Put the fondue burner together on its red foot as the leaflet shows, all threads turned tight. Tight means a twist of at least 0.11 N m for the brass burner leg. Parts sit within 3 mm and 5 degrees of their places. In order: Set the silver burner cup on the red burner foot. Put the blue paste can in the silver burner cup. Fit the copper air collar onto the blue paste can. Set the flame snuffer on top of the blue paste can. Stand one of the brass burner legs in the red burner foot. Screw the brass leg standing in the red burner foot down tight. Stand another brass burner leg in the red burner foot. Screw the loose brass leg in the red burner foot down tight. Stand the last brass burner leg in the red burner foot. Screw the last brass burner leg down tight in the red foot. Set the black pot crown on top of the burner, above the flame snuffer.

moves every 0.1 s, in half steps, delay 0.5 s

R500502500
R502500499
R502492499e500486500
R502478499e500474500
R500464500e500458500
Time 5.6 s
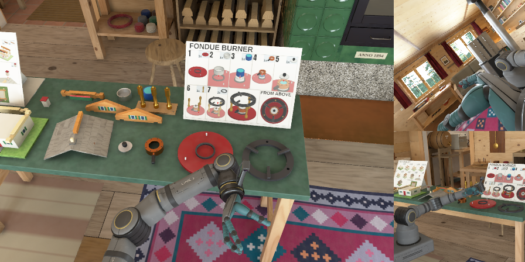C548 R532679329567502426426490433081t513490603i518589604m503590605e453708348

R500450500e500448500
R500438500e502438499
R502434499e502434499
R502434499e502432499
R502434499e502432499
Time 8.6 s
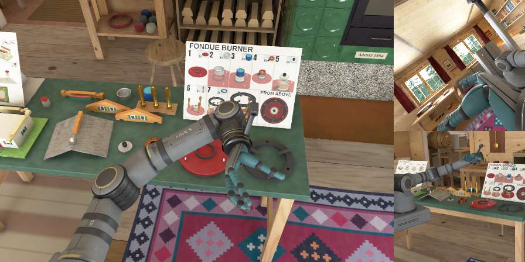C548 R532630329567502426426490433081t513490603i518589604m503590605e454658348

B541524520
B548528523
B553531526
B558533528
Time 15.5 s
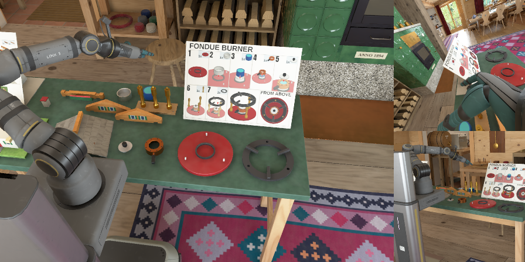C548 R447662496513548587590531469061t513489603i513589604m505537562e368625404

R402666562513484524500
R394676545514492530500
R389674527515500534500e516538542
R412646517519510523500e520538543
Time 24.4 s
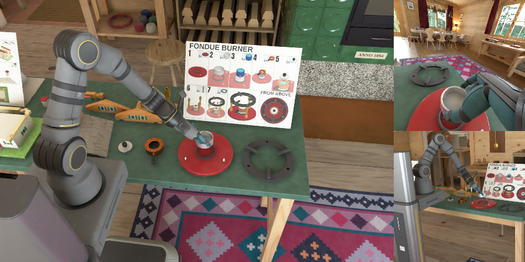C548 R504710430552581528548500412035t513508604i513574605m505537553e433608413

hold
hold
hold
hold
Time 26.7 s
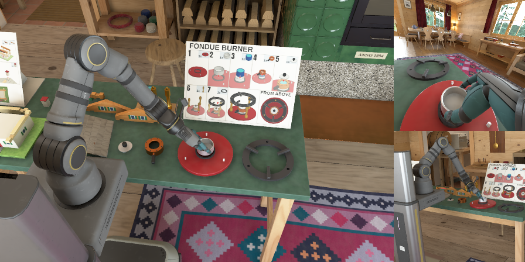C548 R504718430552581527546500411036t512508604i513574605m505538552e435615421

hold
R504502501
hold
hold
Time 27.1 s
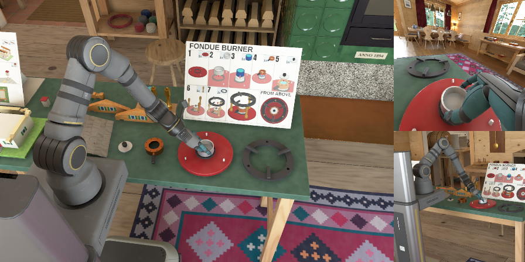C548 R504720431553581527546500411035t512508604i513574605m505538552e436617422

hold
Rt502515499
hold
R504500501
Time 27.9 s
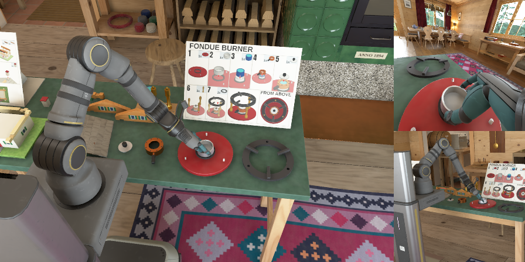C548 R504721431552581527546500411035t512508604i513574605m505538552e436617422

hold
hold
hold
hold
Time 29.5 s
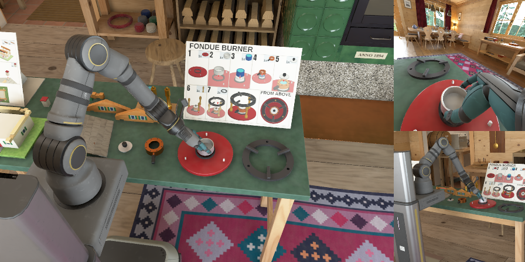C548 R504719431552581527546500411036t513508604i513574605m505538552e435615421

R502514500
R504516499
hold
R504502501
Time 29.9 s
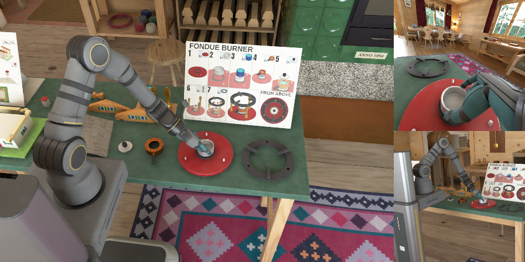C548 R504720431552581527546500411036t513508604i513574605m505538552e436616421

hold
R504502501
hold
hold
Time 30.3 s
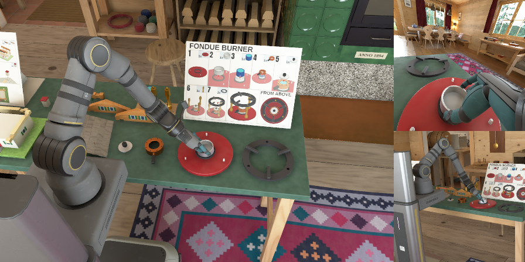C548 R504721430552581527546500411036t513508604i513574605m505538552e436617422

hold
R504494501
R504486501
hold
R502492500
hold
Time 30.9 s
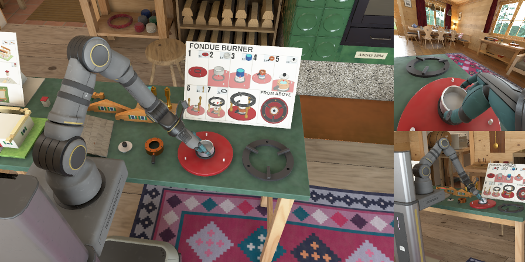C548 R504721430552581527546500411036t513508604i513574605m505538552e436617422

hold
R502502502
hold
hold
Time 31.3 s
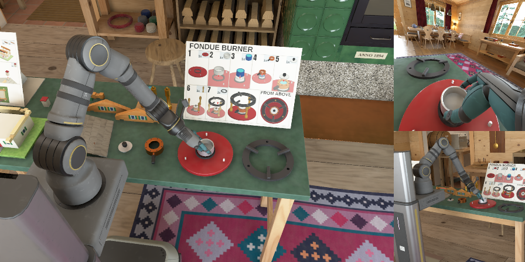C548 R504719430552581527546500411036t513508604i513574605m505538552e436616421

hold
hold
Rt500516498
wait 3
R502506502498500502500
R502508502
R502512502
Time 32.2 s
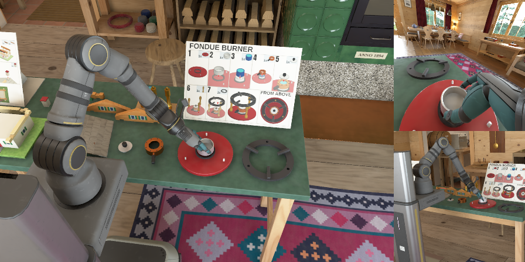C548 R504719430552581527546500411036t513508604i513574605m505538552e436615421

R502514500
R502516500
R502516500
R502516502
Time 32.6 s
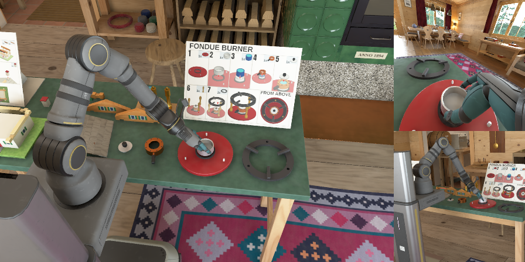C548 R504719430551582527546500411036t512508604i513574605m505538552e436615421

R502514500
hold
hold
hold
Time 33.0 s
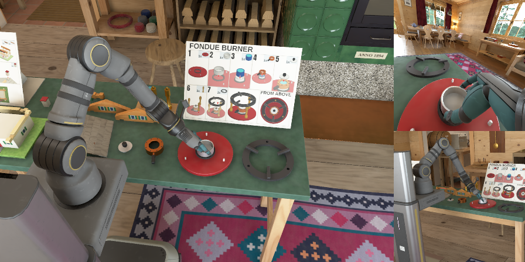C548 R504720430551582526546500411036t512508604i513574605m505538552e436616421

Rt500508500i500492501
Rt499500500i499500500
Rt500499500i500501500
Rt500499500i500501500
Rt500498500i500502500
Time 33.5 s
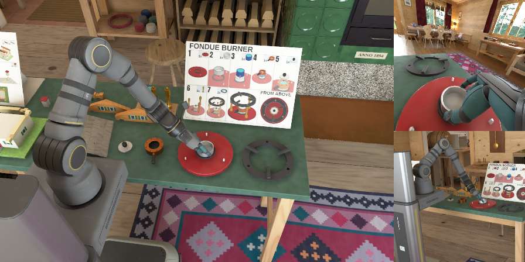C548 R504722430551582526546500411038t513506604i513575605m505538552e436617422

Rt500498500i500503500
Rt500493500i500505500m500499504
Rt500494500i500502500m500498506
Rm500499507
Rm500500505
Rm500500504
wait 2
R500480500498498502500
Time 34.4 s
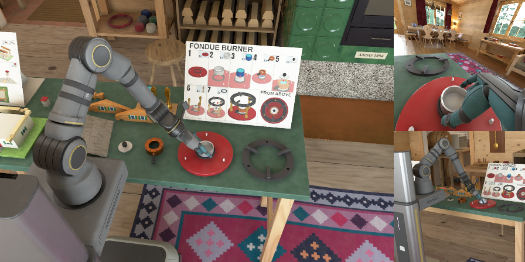C548 R504722430551582526546500411046t512500604i513580605m505536557e436617422

R496452499496494503500
R486416503495488505500
R477390508493484507500
R464376523491480508500
R453372542490476510500
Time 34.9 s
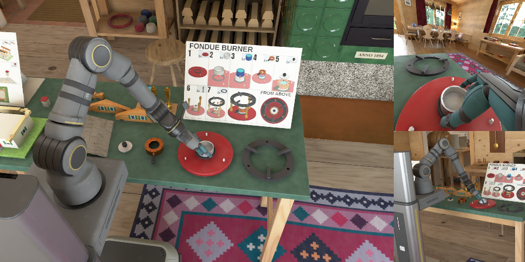C548 R504722430551582526546500411047t513498604i513579605m505536562e436617422

R441384564490474510500
R433400584490474510500
R424426602490476510500
R418446615490476510500t500501500
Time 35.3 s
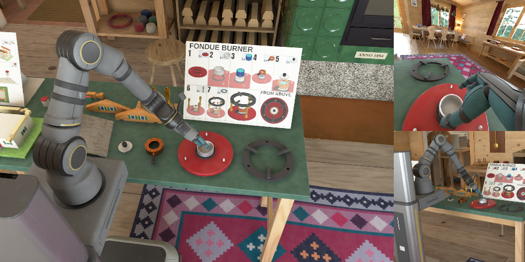C548 R502709431547584527552499414047t513499604i513579605m505536562e434609415

R416466624490478510500
R415480628492478510500
R415490630491478508500
R413498633491478508500
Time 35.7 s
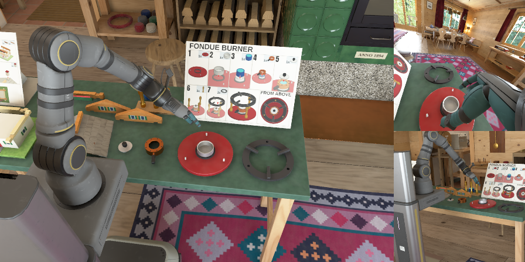C548 R492691440540587528563497422047t513499604i513579605m505536562e427599401

R413504631491478508500
R413510631492478510500
R415518630494478509500
R415526630494480509500
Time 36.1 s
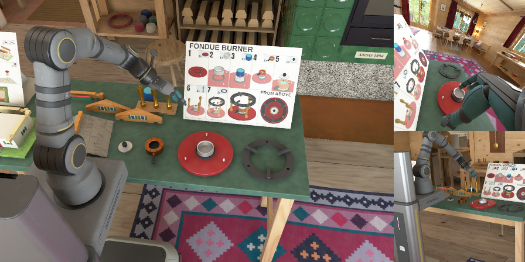C548 R479685459532591528571496430046t513499604i513579605m505536562e424599402

R418540626494478509500
R421554621494478509500
R434574604491476508500
R447588587491476508500
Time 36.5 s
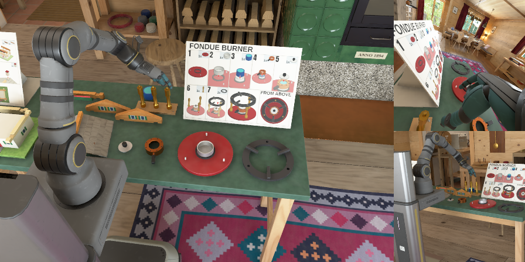C548 R465685479525593526579496439046t513499604i513579605m505536562e423604412

R465598562493478507500
R480596543495480507500
R492582524497486507500
R498562513497490505500
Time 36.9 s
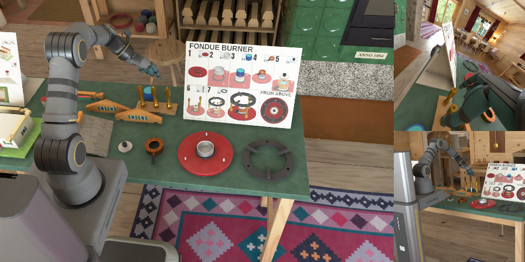C548 R452691498518595525585497448046t513499604i513579605m505536562e421615424

R501540504
hold
hold
hold
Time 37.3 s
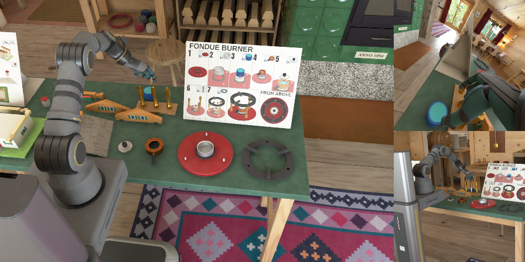C548 R446705508512597522591499458046t513499604i513579605m505536562e420628433

hold
hold
hold
hold
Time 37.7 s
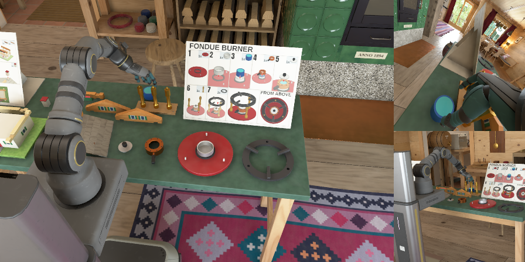C548 R446711509510597521592499461046t513499604i513579605m505536562e420633435

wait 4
R502502498
hold
hold
hold
R504518501502498500500e480508504
R505536503
R505554505
R505558507
R505554507
R505544505
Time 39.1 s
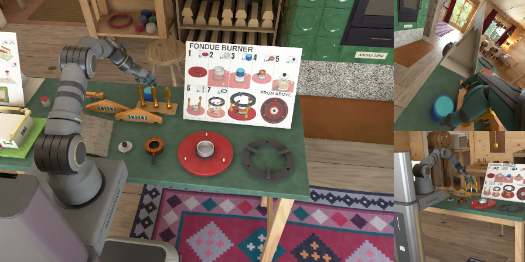C548 R446711509510597521592500461046t513499604i513579605m505536562e420633435

R505530503
R502516502502500502500
hold
hold
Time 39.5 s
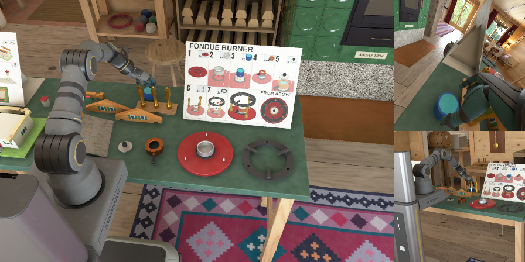C548 R446717509510597522592500462046t513499604i513579605m505536562e419636437

hold
Rt500503500i500498500
Rt500509500i500492500
Rt500512500i500489500
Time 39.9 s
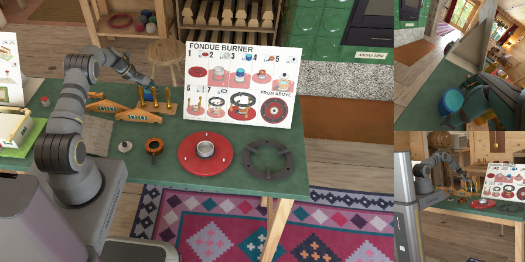C548 R446722510510597522592500462046t513499604i513579605m505536562e419641438

Rt500512500i500489500
Rt500501500i500499500
Rt500504500i500495500m500500499
Rt501510499i501490499m500500497
Rt501512499i501488499
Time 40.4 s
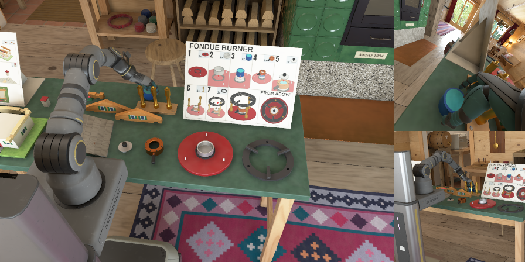C548 R446722510509597523592500462041t513503604i513576606m505536562e420640438

Rt501515498i501486498m500500497
Ri501485498m500500497
hold
Rm500500497
hold
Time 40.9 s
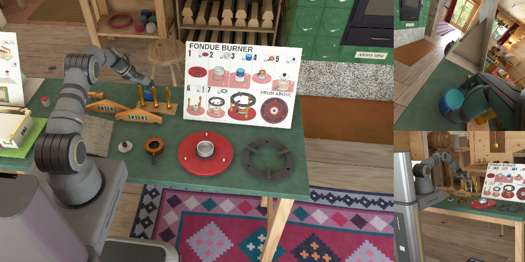C548 R446722510509597523592500462030t513510604i513569605m505536560e420640438

hold
R504480499500502500500m500501498
R504454497500504500500
R507418495500508500500
R512390490500510500500
R521372482500512500500
R534364473500514500500
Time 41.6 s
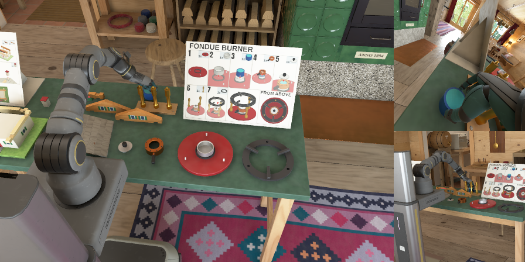C548 R446722510509597523592500462030t513510604i512569605m505536555e420640438

R547368460500516500500
R562376450498518500500
R575390437498518500500e509430451
R588406428498518500500
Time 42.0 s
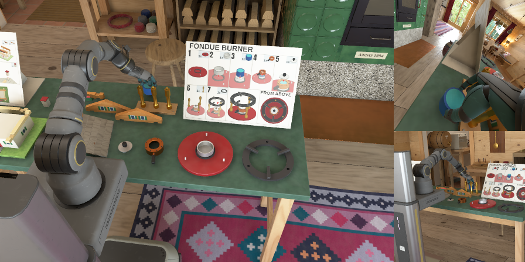C548 R447713510510597523591500459030t513510604i512569605m505537553e420635436

R595428421500516500500
R596448416500516500500
R597466408500516500500
R597482398498514500500
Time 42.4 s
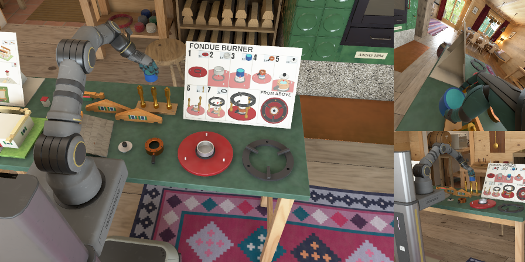C548 R453692505512597522588500452030t513510604i512569605m505537553e423623430

R597492388498514500500
R593498380498514500500
R588504375500514500500
R581510370500514500500
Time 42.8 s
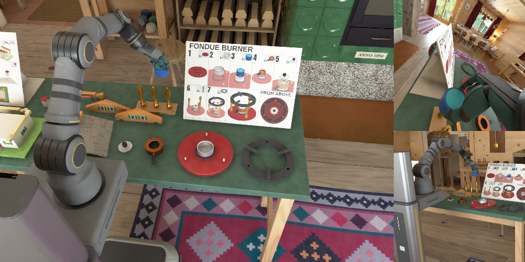C548 R466679494514597521583500444030t513510604i512569605m505537553e426613422

R574516368500514500500
R568522367498514500500
R564532368498514500500
R561546370498514500500
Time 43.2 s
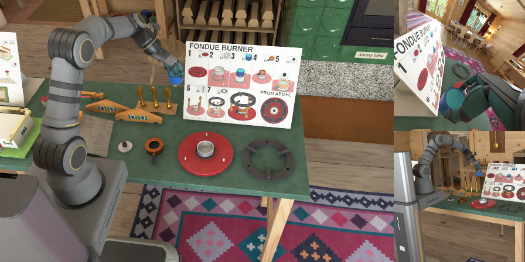C548 R481677478515597520579500438030t513510604i512569605m505537553e430606413

R555564382500516500500t500514498m500501499
R548580397500516502500
R538594420500516502500
R529604439500516500500
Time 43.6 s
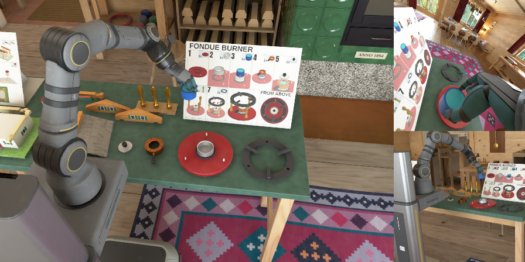C548 R493678458517597519574500433030t513510604i512569605m505537553e431601403

R521604459500514500500
R513598473500512500500
R508578486
R505560493500506500500
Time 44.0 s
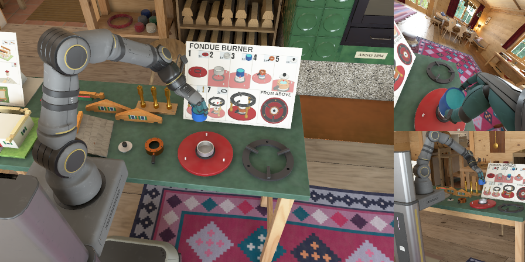C548 R501686439518597517569500427031t512510604i512569605m505538553e433599399

hold
R502520500
hold
hold
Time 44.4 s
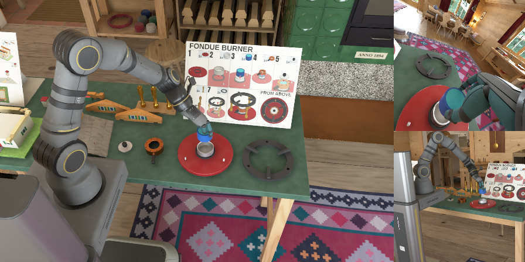C548 R505702431519597516563500422031t512510604i512569605m505538553e438604404

hold
hold
hold
hold
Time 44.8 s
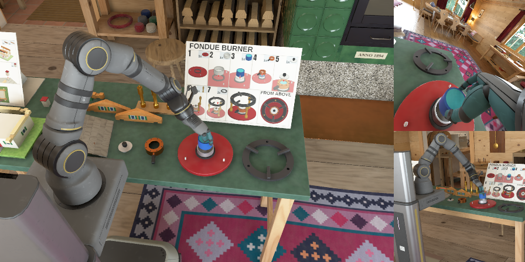C548 R505709430520597515561500421031t512510604i512569605m505538553e441607408

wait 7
R505504503
hold
hold
hold
hold
R502504502
R502508502
R502514502
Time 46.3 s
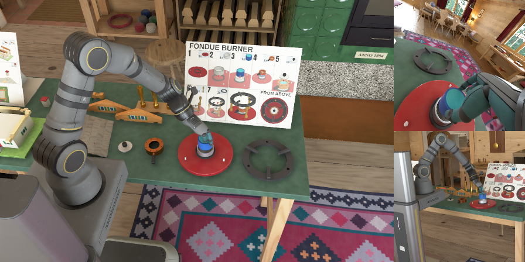C548 R505709430520597515561500421031t512510604i512569605m505538553e441607408

R503516504
R503518504e486500511
R503516504
R502518502
R502518502
R502518502
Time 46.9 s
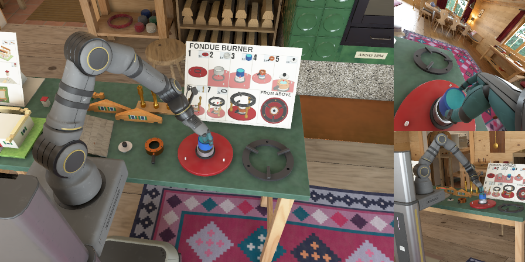C548 R505710430520597515561500421031t512510604i512569605m505538553e441608409

R502516502
R502518502
R504518501
R502518502
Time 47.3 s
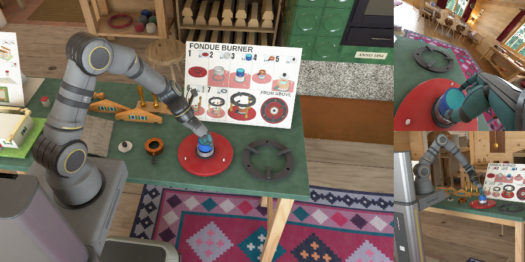C548 R505712431520597515561500421031t512510604i512569605m505538553e441609411

R502516502
R502516502
R502516500
R502516500
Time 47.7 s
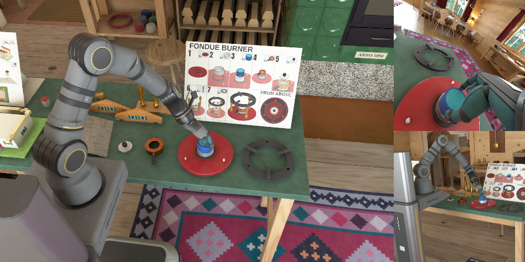C548 R505714431520597515561500421031t512510604i512569605m505538553e442610412

hold
hold
R502506502
hold
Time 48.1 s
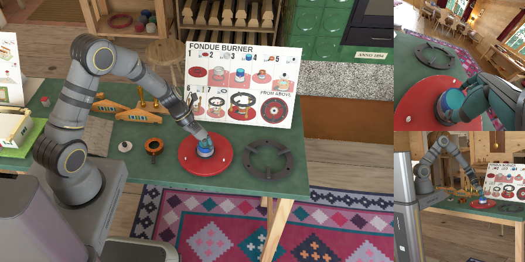C548 R505717431520597515561500421031t512510604i512569605m505538553e442611413

hold
R502502502
hold
hold
hold
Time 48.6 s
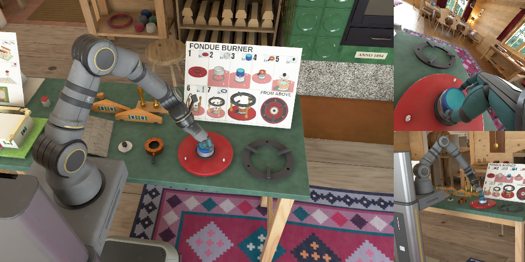C548 R505718430520597515561500421031t512510604i512569605m505538553e443612414

Rt501509499i501491499
R504504501t500501500i500499500
Rt500499500i500501500
Rt500499500i500501500
R502504502t500498500i500502500
Rt500498500i500502500
R502504502t500495500i500505500m500499503
Ri500504500m500498506
Ri500502500m500498506
Rm500500505
Rt501500500m500500504
hold
Rm500500502
hold
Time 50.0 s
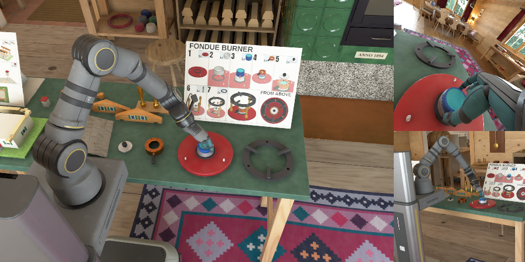C548 R505718431520597515561500421039t512504604i512575605m505537555e443612414

hold
R498484500502500498500
R492462500503500495500t500499500i501501500
R472436505506502491500
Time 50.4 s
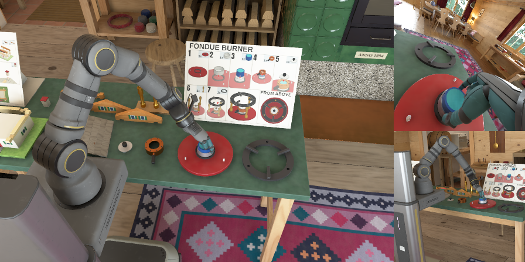C548 R505718431520597515561500421040t513503604i512575605m505536562e443612414

R452424515510504486500t500498500i500503500
R424436531511506484500t500497500i500503500
R400458543513506481500
R381484539513506481500t500496500i500504500
R369502529513504481500t500498500i500502500
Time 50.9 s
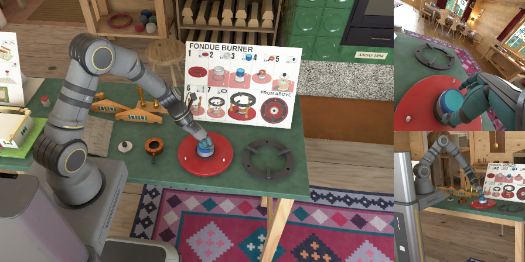C548 R504715431521596516561500421041t513503604i513575605m505536562e441611413

R363514510511504484500t500496500i500504500
R362522494511504484500i500502500
R368528482510504486500t500496500i500504500
R376534479510504486500i500502500
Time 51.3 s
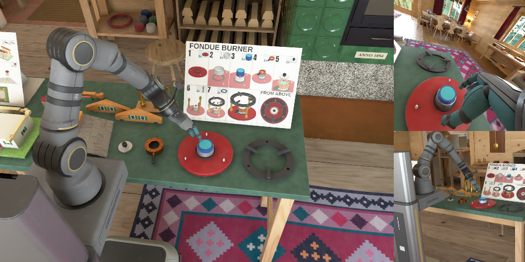C548 R493705435530593522559500419045t513500604i513579605m505536562e433603407

R397540481508504488500t500496500i500503500
R418544485508504488500
R448544492508504488500
R471538497506502491500
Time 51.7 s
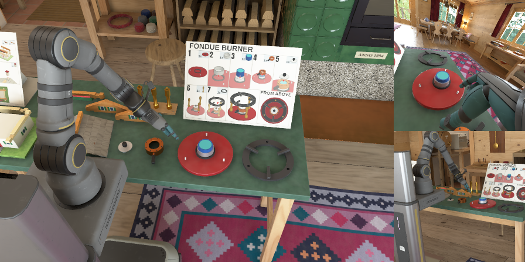C548 R472706437539588527557500418051t513496604i513583605m505536562e424601406

R490528500
hold
R502508502502500500500
R502504502
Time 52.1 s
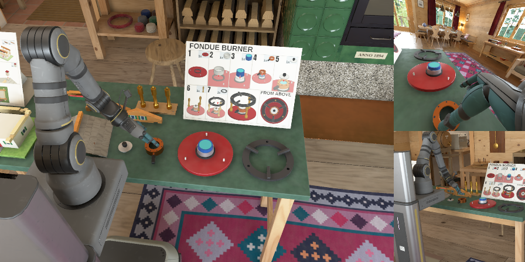C548 R456712434546584530555500417057t513492604i513585605m505536562e417602409

hold
hold
hold
hold
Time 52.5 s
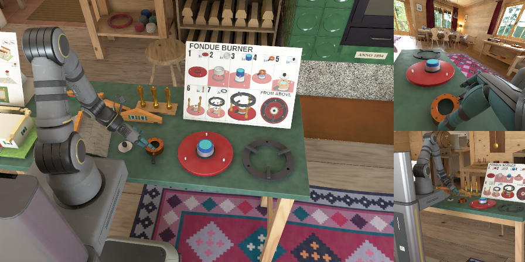C548 R454715434549581532555499416057t513491604i513585605m505536562e415606414

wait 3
R509520504
R514536508500502500500
R520550510
R523554512
R520548510
R516540509500500500500
R511526506
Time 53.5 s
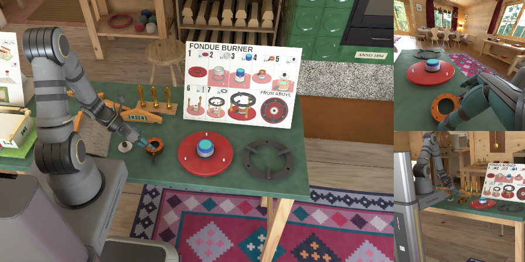C548 R454716434549581532555500416057t513491604i513585605m505536562e415606415

hold
hold
hold
hold
